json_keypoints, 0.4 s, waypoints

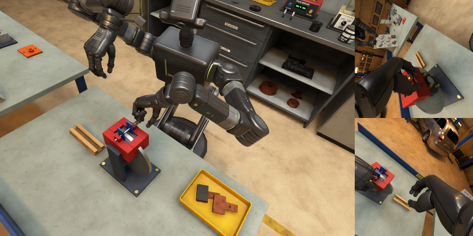R 476 -100 393, 1 1 -100, 100 -8 0, 15, tips 15 32 124, 23 62 125, 6 62 126, -10 41 65, -21 39 59. L 496 69 263, 33 -5 -94, 16 99 1, 20, tips 15 -29 124, 24 -65 125, 7 -64 125, -10 -40 66, -21 -39 60. Base. Camera 882 351 828, -62 -25 -74, -48 87 10
{"right": {"points": [475.2, -100.8, 512.7, 458.6, -98.4, 392.6, 493.1, -101.2, 392.8], "thumb": [14.9, 32.2, 124.5], "index": [23.3, 61.7, 125.4], "middle": [6.2, 62.0, 125.6], "ring": [-10.0, 40.7, 65.4], "little": [-21.4, 38.7, 59.3]}, "left": {"points": [456.4, 74.7, 376.4, 498.7, 89.1, 263.3, 492.4, 49.2, 263.0], "thumb": [14.8, -28.8, 124.4], "index": [23.6, -64.5, 125.1], "middle": [6.6, -64.1, 125.1], "ring": [-9.9, -40.3, 65.9], "little": [-21.5, -39.4, 59.7]}, "base": [0.0, 0.0, 0.000]}

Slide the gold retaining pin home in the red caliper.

{"right": {"points": [479.9, -101.7, 510.8, 445.5, -97.9, 390.8, 514.8, -103.5, 390.9], "thumb": [14.8, 13.7, 124.5], "index": [23.3, 80.1, 125.3], "middle": [6.2, 80.5, 125.6], "ring": [-10.0, 40.7, 65.6], "little": [-21.1, 38.8, 59.3]}, "left": {"points": [434.9, 82.3, 408.7, 480.6, 114.1, 296.0, 470.4, 39.7, 295.8], "thumb": [14.7, -13.1, 124.4], "index": [23.6, -80.4, 125.1], "middle": [3.6, -85.8, 124.8], "ring": [-9.9, -40.3, 66.0], "little": [-21.3, -39.5, 59.3]}, "base": [0.7, -0.1, -0.001]}
